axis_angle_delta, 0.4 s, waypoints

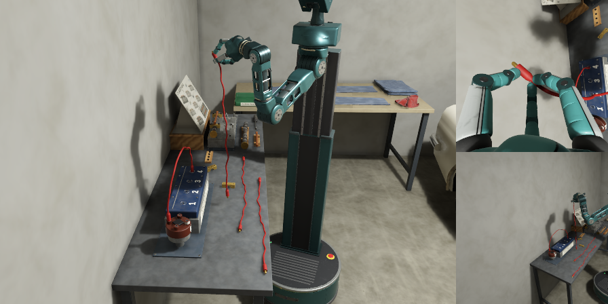R 351 -354 702, -29 -83 -47, 41 34 -85, 18, tips 0 -32 153, 9 5 150, -9 5 150. Base. Camera 1849 287 1069, -83 -33 -44, -37 93 -1

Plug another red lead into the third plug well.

position: 0.0 0.0 0.0; rotation: 0.71 -0.70 0.00 0.1; gripper: 1.6; thumb: 0.0 0.2 0.0; index: -1.7 -1.0 -1.2; middle: 1.7 -1.0 -1.2
base: 0.0 0.0 0.0
